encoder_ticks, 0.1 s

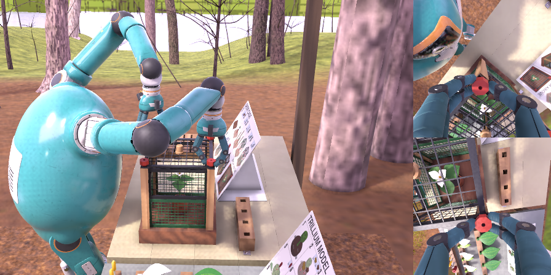R joints 84 109 -53 120 -65 98 -111, 329 -390 302, 0 0 -100, 84 -55 0, 19, tips 0 -18 145, 12 18 146, -12 18 146. L joints 149 27 -94 106 -43 66 104, 245 -107 300, -1 0 -100, 99 17 -1, 19, tips 0 17 144, 12 -18 146, -12 -20 147. Torso joints 471. Base. Camera -314 -1575 974, 43 81 -40, 89 -46 2
3006,3288,1442,3411,1308,3158,788,19,0,-18,145,12,18,146,-12,18,146,3748,2355,981,3249,1557,2804,3234,19,0,17,144,12,-18,146,-12,-20,147,471,0,0,2048

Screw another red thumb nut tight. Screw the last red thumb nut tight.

2996,3284,1454,3411,1305,3159,1107,5,0,-4,140,12,8,143,-12,8,143,3681,2356,1053,3248,1489,2858,2959,5,0,5,139,12,-7,142,-12,-7,143,471,0,0,2048
